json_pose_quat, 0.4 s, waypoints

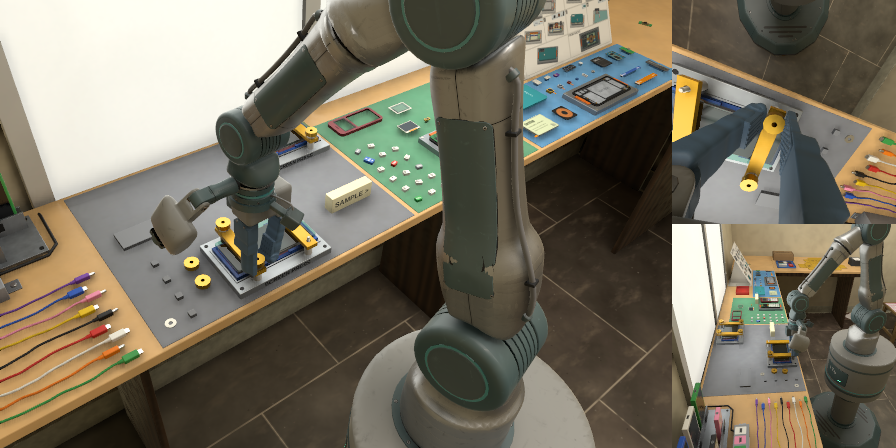R 406 -56 58, 1 6 -100, 32 95 6, 23. Base. Camera 22 474 760, 30 -67 -68, -88 -47 6
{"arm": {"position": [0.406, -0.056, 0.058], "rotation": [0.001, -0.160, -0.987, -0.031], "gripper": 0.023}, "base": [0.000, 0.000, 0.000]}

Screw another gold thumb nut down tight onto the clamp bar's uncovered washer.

{"arm": {"position": [0.416, -0.063, 0.058], "rotation": [-0.019, -0.595, -0.803, -0.027], "gripper": 0.013}}
